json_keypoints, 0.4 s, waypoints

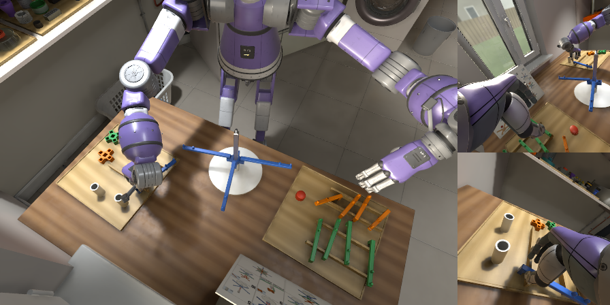R 548 -324 70, 5 -7 -100, -61 -79 2, 25, tips 15 27 124, 24 66 125, 6 66 125, -10 40 66. L 526 361 318, -11 -24 -96, -68 72 -11, 45, tips 15 -17 124, 21 -77 125, 4 -77 125, -12 -78 122. Base. Camera 871 60 918, -51 -8 -86, -15 99 -1
{"right": {"points": [541.0, -315.1, 189.1, 561.1, -306.1, 69.0, 534.0, -341.4, 70.1], "thumb": [14.9, 26.7, 124.1], "index": [24.2, 66.1, 125.4], "middle": [6.2, 66.3, 125.5], "ring": [-9.9, 40.2, 65.6]}, "left": {"points": [539.1, 390.6, 433.4, 504.2, 384.9, 314.2, 548.6, 337.8, 321.2], "thumb": [14.6, -16.6, 124.3], "index": [21.0, -76.7, 125.2], "middle": [4.1, -76.8, 124.8], "ring": [-12.4, -77.6, 121.7]}, "base": [0.0, 0.0, 0.000]}

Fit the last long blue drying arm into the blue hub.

{"right": {"points": [542.6, -318.1, 165.8, 563.1, -309.3, 45.8, 536.1, -344.6, 46.8], "thumb": [14.4, 27.4, 124.1], "index": [24.3, 65.8, 125.3], "middle": [6.3, 66.3, 125.5], "ring": [-9.9, 40.2, 65.7]}, "left": {"points": [539.0, 390.7, 433.4, 504.1, 385.1, 314.2, 548.6, 337.9, 321.3], "thumb": [14.7, -16.3, 124.3], "index": [20.9, -76.4, 125.2], "middle": [4.1, -76.9, 124.9], "ring": [-12.4, -77.4, 121.6]}, "base": [-0.1, 0.1, 0.000]}
